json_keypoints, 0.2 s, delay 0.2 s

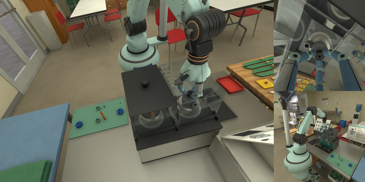R 540 97 1011, 0 0 -100, -100 3 0, 22, tips 0 -19 146, 17 9 146, -16 10 146. Base. Camera 868 -132 1418, -71 5 -70, 21 97 -15
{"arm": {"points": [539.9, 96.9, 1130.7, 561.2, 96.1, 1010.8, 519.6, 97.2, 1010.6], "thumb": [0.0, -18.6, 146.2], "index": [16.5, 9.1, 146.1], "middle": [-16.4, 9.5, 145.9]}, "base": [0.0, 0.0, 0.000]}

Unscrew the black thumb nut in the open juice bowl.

{"arm": {"points": [539.9, 96.5, 1132.5, 554.3, 95.4, 1012.5, 526.5, 97.2, 1012.4], "thumb": [0.0, -17.5, 145.8], "index": [14.8, 7.6, 145.0], "middle": [-15.1, 9.0, 145.0]}, "base": [-0.2, 0.0, 0.000]}
